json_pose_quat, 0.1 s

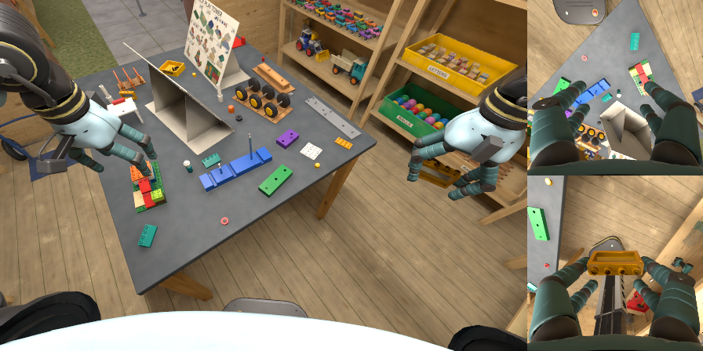R 364 -291 1132, -8 5 -100, -47 -88 -1, 61, tips 19 -38 131, 19 39 131, -19 35 131, -19 -34 131. L 361 289 1133, 11 0 -99, 2 100 0, 76, tips 19 46 131, 19 -46 132, -19 -46 131, -19 46 131. Base. Head 4 56. Camera 123 4 1465, 56 4 -83, 7 -100 0
{"right": {"position": [0.364, -0.291, 1.132], "rotation": [0.015, -0.969, 0.242, 0.043], "gripper": 0.061, "thumb": [0.019, -0.038, 0.131], "index": [0.019, 0.039, 0.131], "middle": [-0.019, 0.035, 0.131], "ring": [-0.019, -0.034, 0.131]}, "left": {"position": [0.361, 0.289, 1.133], "rotation": [0.054, 0.009, 0.999, 0.000], "gripper": 0.076, "thumb": [0.019, 0.046, 0.131], "index": [0.019, -0.046, 0.132], "middle": [-0.019, -0.046, 0.131], "ring": [-0.019, 0.046, 0.131]}, "base": [0.000, 0.000, 0.000], "head": [0.072, 0.978]}

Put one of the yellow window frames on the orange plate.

{"right": {"position": [0.364, -0.290, 1.132], "rotation": [0.014, -0.969, 0.242, 0.043], "gripper": 0.044, "thumb": [0.019, -0.029, 0.130], "index": [0.021, 0.025, 0.130], "middle": [-0.019, 0.026, 0.130], "ring": [-0.019, -0.024, 0.129]}, "left": {"position": [0.361, 0.290, 1.133], "rotation": [0.053, 0.009, 0.999, 0.001], "gripper": 0.077, "index": [0.019, -0.046, 0.131], "ring": [-0.019, 0.047, 0.131]}, "base": [-0.049, 0.041, -0.043]}
